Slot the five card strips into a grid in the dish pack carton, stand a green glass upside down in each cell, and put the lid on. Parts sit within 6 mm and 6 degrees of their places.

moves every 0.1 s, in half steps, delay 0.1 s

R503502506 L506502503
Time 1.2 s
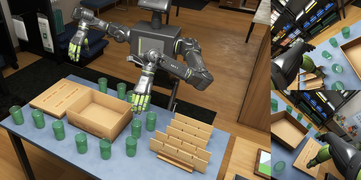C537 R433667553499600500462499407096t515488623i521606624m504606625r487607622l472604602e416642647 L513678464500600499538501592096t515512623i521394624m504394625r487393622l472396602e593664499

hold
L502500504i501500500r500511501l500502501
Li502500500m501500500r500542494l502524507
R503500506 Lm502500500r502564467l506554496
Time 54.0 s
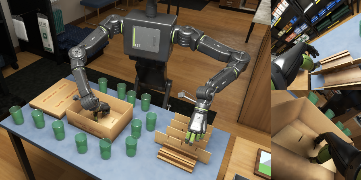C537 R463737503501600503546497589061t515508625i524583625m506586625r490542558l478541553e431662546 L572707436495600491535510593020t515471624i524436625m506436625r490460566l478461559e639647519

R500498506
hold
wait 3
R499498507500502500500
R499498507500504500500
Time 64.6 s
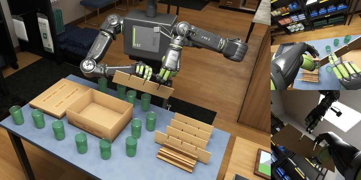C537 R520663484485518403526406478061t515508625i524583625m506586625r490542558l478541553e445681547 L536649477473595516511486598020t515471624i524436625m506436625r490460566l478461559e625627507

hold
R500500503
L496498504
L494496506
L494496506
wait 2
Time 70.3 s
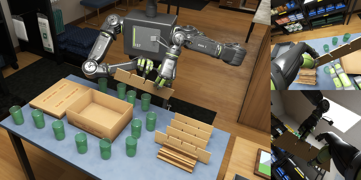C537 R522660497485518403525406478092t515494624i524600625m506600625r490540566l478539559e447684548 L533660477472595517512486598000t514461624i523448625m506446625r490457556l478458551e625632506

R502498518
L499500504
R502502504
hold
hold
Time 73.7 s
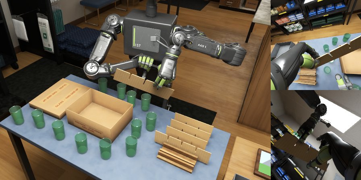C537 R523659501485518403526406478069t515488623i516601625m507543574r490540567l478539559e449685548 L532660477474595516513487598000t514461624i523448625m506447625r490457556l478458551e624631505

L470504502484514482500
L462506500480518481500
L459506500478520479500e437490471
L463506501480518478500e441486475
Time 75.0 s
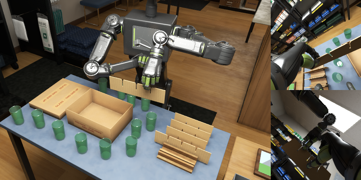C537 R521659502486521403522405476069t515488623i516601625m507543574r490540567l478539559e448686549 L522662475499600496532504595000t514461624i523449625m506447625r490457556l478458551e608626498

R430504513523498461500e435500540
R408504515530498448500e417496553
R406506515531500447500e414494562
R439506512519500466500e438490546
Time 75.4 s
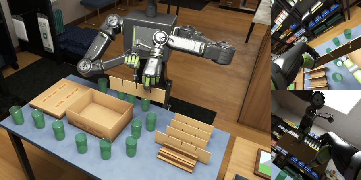C537 R503661504499544410490410457069t515488623i516601625m507543574r490540567l478539559e434687560 L522662475499600496532504595000t514461624i523448625m506447625r490457556l478458551e608626498

R480504506
R502502504501502499500
L501500501
R506500503499500501500
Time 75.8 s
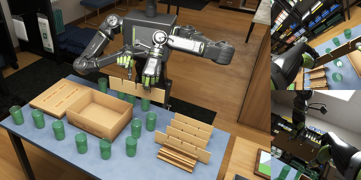C537 R500661504502547412484413454069t515488623i516601625m507543574r490540567l478539559e432687561 L522662475499600496532504595000t514461624i523448625m506447625r490457556l478458551e608626498

R504502504
hold
hold
L500500506
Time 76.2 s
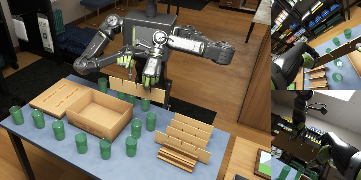C537 R500661504502546411484412454069t515488623i516601625m507543574r490540567l478539559e432687562 L522662475499600496532504595000t514461624i523448625m506447625r490457556l478458551e608626498

hold
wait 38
Lt500490497i499505498
hold
hold
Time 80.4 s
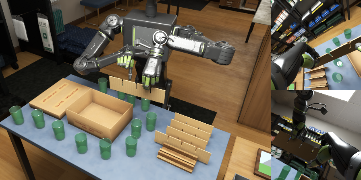C537 R500662504502546411485412454070t515488623i516602625m507543574r490540567l478539559e432687562 L522662475499600496532504595000t514461624i524449625m506447625r490457556l478458551e608626498

hold
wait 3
R491504495501494501500t500515502i499491501 L494502492
R481506482503488506500t500518502i499488501 L488504475
R471510470504482507500t500516501 L481508459
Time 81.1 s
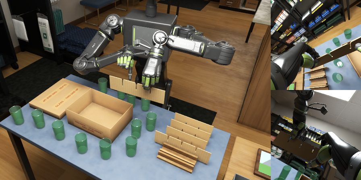C537 R499662503504547412487413453059t515495624i515596627m507543574r490540567l478539559e427684564 L521662473499600496532504595000t514461624i524449625m506447625r490457556l478458551e607626498

R464514460504478507500t500504500i500497498 L475510448500502500500
R461514457504476507500t499500500i500499499e419426550 L474508443
R461512457506474508500t500507500m500500499r500500499 L473510450
R459512461509476505500t500503500i500497500m499500500 L468518475499504501500
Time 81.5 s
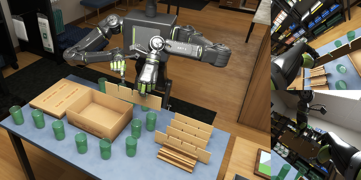C537 R493664495513550414498414449047t515504625i515590626m507543574r490540567l478539559e414675572 L516664462499600496532504595000t514461624i524449625m506447625r490457556l478458551e603628496

R457510473511480497500t500502500 L459524503499510501500
R450506500522492480500m500500501 L450528521499514501500
R441504527533502462500t500503500i500498500m500501500 L447534533500514500500e450518489
R440502543540508452500t500498500i500501500 L446534537500514500500e446514490
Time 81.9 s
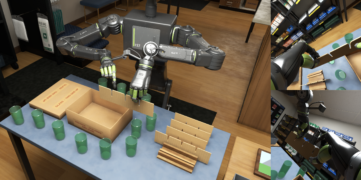C537 R482667490529559425499422438042t515508625i515587626m506543574r490540566l478539559e403661588 L506670461498600496540504592000t514461624i524449625m506447625r490457556l478458551e594631494

R439502547543512449500t500503500i500496500m500500499 L446534537500516500500
R438504548545514449500t500498500i500500499m500500501 L446534537500516500500
R438506548545512449500i500500499 L447536535500516500500
R439506547544512448500i500502500m500500501 L449536534499516501500
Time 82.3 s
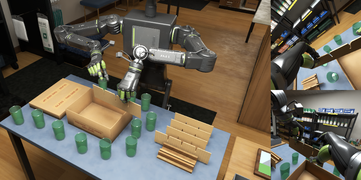C537 R470667499546566441471448420040t515509625i515584625m506544574r490540566l478539559e398652602 L495676467499600496549504587000t514461624i524449625m506447625r490457556l478458551e587633493

R438508548544512448500 L449536534500514503500
R442508547544512451500 L451532534501514501500
R446508545541510454500 L456530532500514500500
R450508544540510455500 L457530531500514500500e453520503
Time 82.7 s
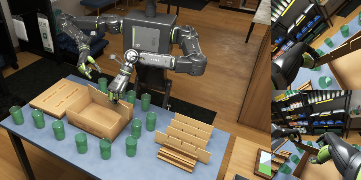C537 R455668511569560459451497413043t515507625i515587625m506544575r490540566l478539559e399640625 L481684475498600497560504580000t514461624i524449625m506447625r490457556l478458551e575639492

R452508545540510455500 L456532529500514500500t502490496e452518504
R450508547540510452500 L454530531499514501500
R448508550543510449500 L454532534499514501500
R445508552545510446500 L461526529501512501500
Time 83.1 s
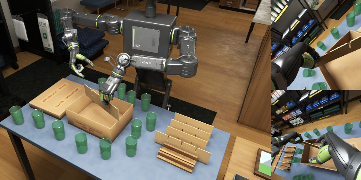C537 R443669520584544468450540423043t515507625i515587625m506544575r490540566l478539559e403638636 L471691481497600496568504573000t514461624i524449625m506447625r490457556l478458551e566642494

R443510554545510446500 L476518519
R445508552545512446500 L490510510500504500500
R446508554545512446500
R453508549540510452500
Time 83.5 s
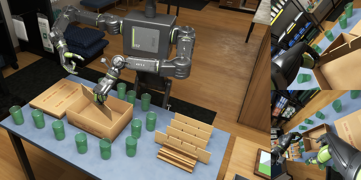C537 R430670531594517471469580448043t515507625i515587625m506544575r490540566l478539559e404636640 L465695484497600497572504570000t514462624i524449625m506447625r490457556l478458551e563644494

R463506539530508462500
R477504525519504477500
R492504512510500490500
hold
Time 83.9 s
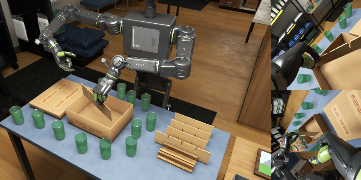C537 R422671538595500468489594467043t515507625i515587625m506544575r490540566l478539559e404636639 L465695485497600497572504569000t514462624i524449625m506447625r490457556l478458551e563644494

hold
hold
hold
hold
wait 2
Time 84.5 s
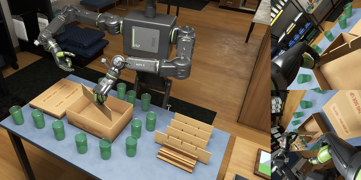C537 R422671538595500468489594468043t515507625i515587625m506544575r490540566l478539559e404636639 L466695484497600497572504570000t514462624i524449625m506447625r490457556l478458551e563644494

R504500501 L503504503499496501500
L504508501497492506500
L507512501497490506500
L508518500497488506500
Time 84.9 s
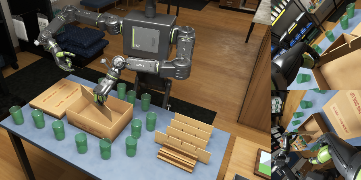C537 R422671537595500468489594468043t515507625i515587625m506544575r490540566l478539559e404636639 L465695484495600496569507572000t514462624i524449625m506447625r490457556l478458551e563644494

L506530503497492503500
L503542503499496501500
L503556503
L503568503e489540509
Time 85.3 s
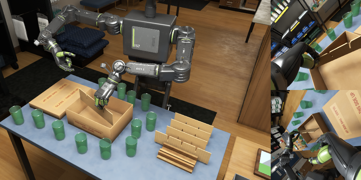C537 R423671537595500468489594468043t515507625i515587625m506544575r490540566l478539559e404636639 L466703484493600494565509576000t514462624i524449625m506447625r490457556l478458551e563649495

L504576504e488542510
L504572504e486544512
L504560504e486540512
L503544506e488528510
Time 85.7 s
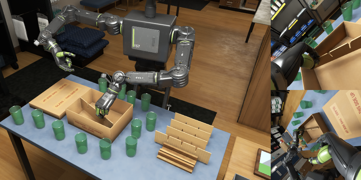C537 R423671537595500468489594468043t515507625i515587625m506544575r490540566l478539559e404636639 L466720484493600494565509576000t514462624i524449625m506447625r490457556l478458551e563659497

L504524504
hold
hold
hold
L507504507497488500500
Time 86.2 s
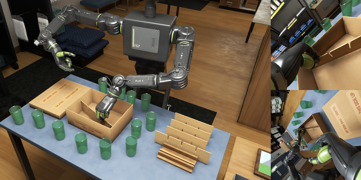C537 R423671537595500468489594468043t515507625i515587625m506544575r490540566l478539559e404636639 L466722484493600494565509576000t514462624i524449625m506447625r490457556l478458551e563661497

L510506512497476500500
L512508517500472500500
L513506515500472500500
L512506514499478499500
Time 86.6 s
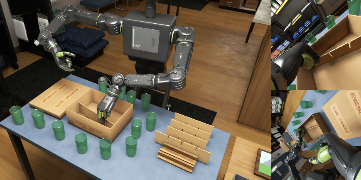C537 R422671537595500468489594468043t515507625i515587625m506544575r490540566l478539559e404636639 L468724486494599492551510585000t514462624i524449625m506447625r490457556l478458551e560664499

L507506510499484499500
L504504507500490500500
hold
hold
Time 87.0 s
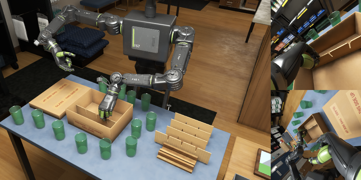C537 R422671537595500468489594468043t515507625i515587625m506544575r490540566l478539559e404636639 L468724487495599491541510590000t514462624i524449625m506447625r490457556l478458551e558665500

L503504503t501490497m499505497
L503506503
L503506503
L503504503
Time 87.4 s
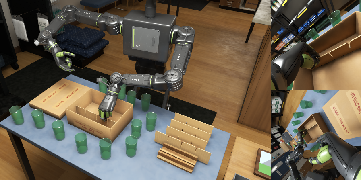C537 R423671537595500468489594468043t515507625i515587625m506544575r490540566l478539559e404636639 L468725487495599491541510590000t514462624i524449625m506447624r490457556l478458551e558666500

hold
Lt501492498i499503499m500503499
Lt500497499i500501499m500501499
Lt500501500i500499500m500499500
Lt500502500i500498500m500498500
hold
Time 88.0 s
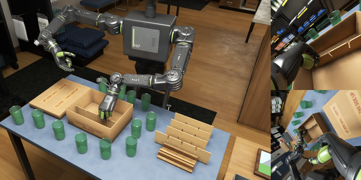C537 R422671537595500468489594468043t515507625i515587625m506544575r490540566l478539559e404636639 L468725487495599491541510590002t514463624i524447625m506446625r490457556l478458551e558666500

hold
hold
Lt501499500i500497500m500499500r500501502l500501501
Lr500501504l500502505
L503498503t501500500i500497500m501498500r500503505l500502504
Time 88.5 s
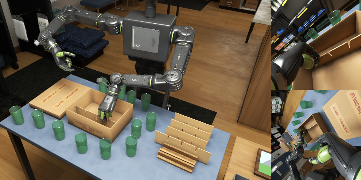C537 R423671537595500468489594468043t515507625i515587625m506544575r490540566l478539559e404636639 L468725487495599491542510590004t514463624i524445625m506445625r490458557l478459551e558666500

L503496503r500502506l500500505
L503494503r500500504l501501504
L506494503m500500501r500499504l501501504
L506494503m500500501r500500502
